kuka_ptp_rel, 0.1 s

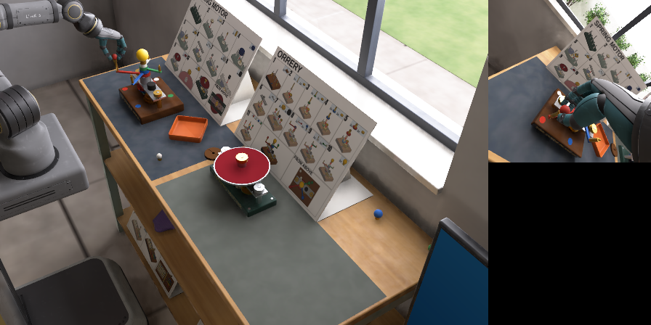R joints 69 -62 94 107 55 43 15, 415 310 153, 0 0 -100, 100 -4 0, 12, tips 13 25 104, 21 50 105, 5 50 105. Torso joints 524. Base. Camera 1 -1200 1043, 38 64 -66, 86 -51 0

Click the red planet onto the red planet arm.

GRIP(15.2)
SET_thumb({thumb_x -0.1, thumb_y -1.1, thumb_z 0.1})
